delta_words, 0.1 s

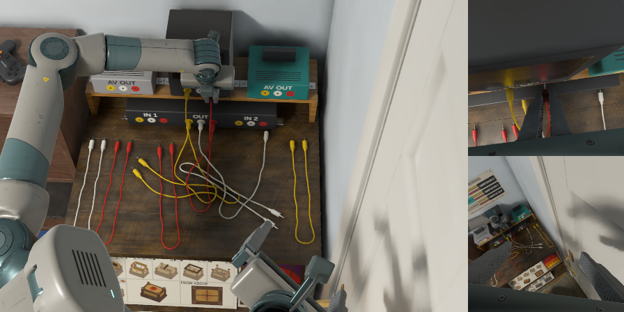R 81 850 389, 22 69 69, 73 36 -58, 128. L -78 1390 1122, 2 95 31, 100 0 -6, 11. Base. Camera 1527, -1 83 56, 100 1 0

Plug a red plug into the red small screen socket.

R right 0 L right 1 away 4 tipaway 0 close 11
